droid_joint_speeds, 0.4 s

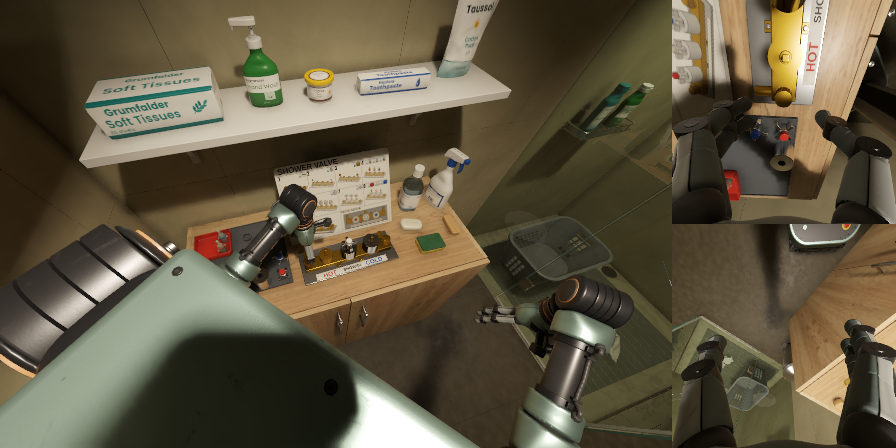R joints 11 4 103 5 -114 -89, 461 -257 1013, 0 0 -100, 0 100 0, 126, tips 0 -75 146, 12 74 147, -12 74 147. L joints -3 20 109 21 -104 56, 402 325 975, 1 0 -100, -66 -76 -1, 70, tips 0 44 145, 12 -43 146, -12 -43 146. Torso joints 909. Base. Head 32 54. Camera 115 39 1661, 50 31 -81, 53 -85 0

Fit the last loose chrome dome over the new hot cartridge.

[0.00, 0.00, -0.01, 0.00, 0.00, 0.00, 0.00, 0.000, 0.000, 0.000, 0.000, 0.000, 0.000, 0.000, 0.000, 0.000, -0.71, 0.82, 0.16, 0.67, 0.71, 0.32, 0.45, 0.000, 0.000, 0.000, 0.000, 0.000, 0.000, 0.000, 0.000, 0.000, 0.000, 0.000, 0.000, 0.000, 0.00, 0.00]
